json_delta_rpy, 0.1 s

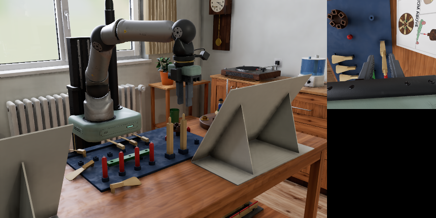R 671 -6 188, 1 3 -100, 100 -1 0, 30. Base. Camera 1387 -678 431, -75 61 -26, 63 77 -1

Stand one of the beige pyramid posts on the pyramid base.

{"arm": {"position": {"x": 0.5, "y": -1.5, "z": -4.5}, "rotation": {"roll": -0.1, "pitch": 0.1, "yaw": 0.1}}}
